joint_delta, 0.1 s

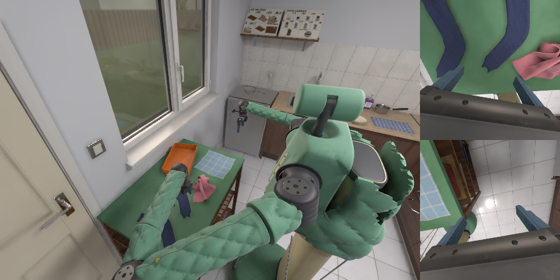R joints -20 65 25 119 70 -104 16, 514 -635 980, 0 0 -100, 0 -100 0, 110. L joints 76 52 -93 126 74 -84 56, 593 176 937, 0 0 -100, -33 -94 0, 110. Torso joints 753. Base. Camera 178 721 1824, 34 -74 -58, -90 -43 2

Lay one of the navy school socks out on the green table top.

R504499494499504504497500 B500500500
